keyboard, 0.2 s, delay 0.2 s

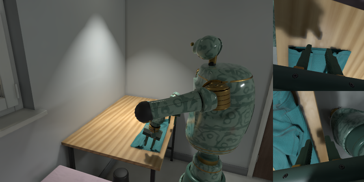R 292 640 1231, -6 100 2, 94 6 -34, 31. L 89 647 935, -20 98 7, -91 -21 35, 33. Base. Camera 704, 0 30 95, 100 -2 0

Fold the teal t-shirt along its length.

R> a18 r9 s2 q5 l1 z3 L> d5 r8 q5 l2
